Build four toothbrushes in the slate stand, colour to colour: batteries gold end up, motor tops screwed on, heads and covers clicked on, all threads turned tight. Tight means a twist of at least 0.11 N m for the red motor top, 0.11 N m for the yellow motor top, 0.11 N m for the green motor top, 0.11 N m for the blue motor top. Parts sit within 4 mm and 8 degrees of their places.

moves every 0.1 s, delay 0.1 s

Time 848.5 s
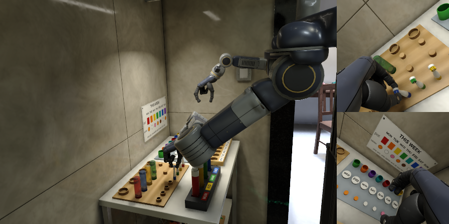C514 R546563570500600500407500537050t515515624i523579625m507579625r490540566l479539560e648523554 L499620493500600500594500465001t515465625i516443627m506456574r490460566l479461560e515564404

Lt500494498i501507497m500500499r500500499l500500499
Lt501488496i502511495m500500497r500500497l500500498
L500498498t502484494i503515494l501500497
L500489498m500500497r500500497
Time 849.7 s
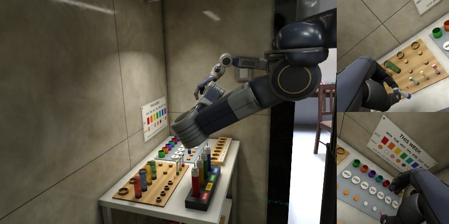C514 R546563570500600500407500537050t515515624i523579625m507579625r490540566l479539560e648524554 L521587497500600500597500474000t515464624i516445626m506456565r490459557l479460552e514554421

L543469504500494500500m500499498r499499499l500499499e514483536
L536483503500496500500e509479529
L525496502500497500500e504479519
L512502500r500498499l500499499e500485509
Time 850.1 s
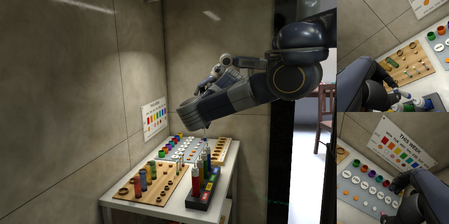C514 R546564570500600500407500537050t515515624i523579625m507579625r490540566l479539560e648523554 L536579499499600500598501481000t515464624i516445626m507455563r490458556l478459551e518548432

L504502498e498491503
L500501498e499496501
L500500499e500499500
hold
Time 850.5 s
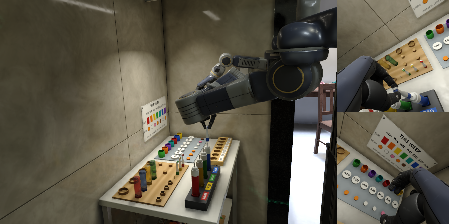C514 R546563570500600500407500537050t515515624i523579625m507579625r490540566l479539560e648523554 L537579499499600500598501482000t515464624i516445626m507455563r490457556l478458551e517543434

hold
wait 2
L500499498
L500499497
hold
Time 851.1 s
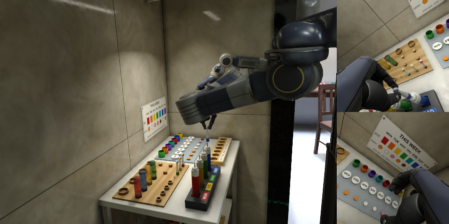C514 R546563570500600500407500537050t515515624i523579625m507579625r490540566l479539560e648523554 L537580499500600500598500481000t515464624i516445626m507455563r490457556l478458551e517543434

hold
hold
L501502498501501501500e497498498
L500504498503503502500e495496496
